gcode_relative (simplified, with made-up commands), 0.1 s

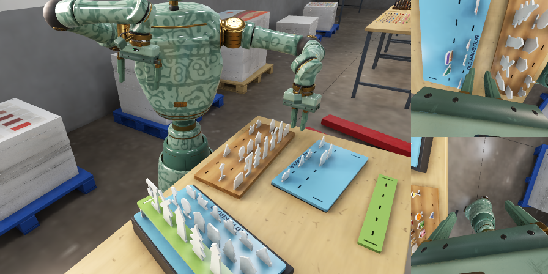R 438 -105 312, 2 -16 -99, -28 -95 15, 110. L 465 426 140, 1 1 -100, -67 -74 -1, 22. Base. Camera 1323 88 627, -86 1 -52, 3 100 -3

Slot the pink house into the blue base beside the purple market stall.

T2 G91 G1 X-12.9 Y-18.7 Z-1.0 A0.0 B-0.2 C0.6 S22.1
